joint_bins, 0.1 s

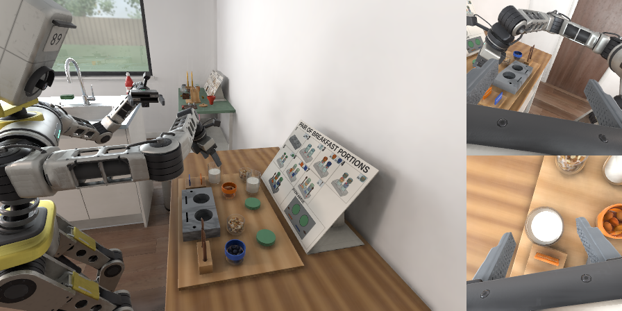R joints 92 23 -90 85 -110 75 55, 576 -60 121, 45 8 -89, 17 -99 0, 78. L joints 41 41 -3 98 -49 88 -41, 409 183 312, -8 -99 -7, -99 7 8, 110. Torso joints 397. Base. Camera 226 -802 544, 47 77 -44, 86 -51 2

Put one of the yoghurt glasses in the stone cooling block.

127 128 127 127 127 127 128 181 128 128 128 128 128 128 128 255 128 128 128 128
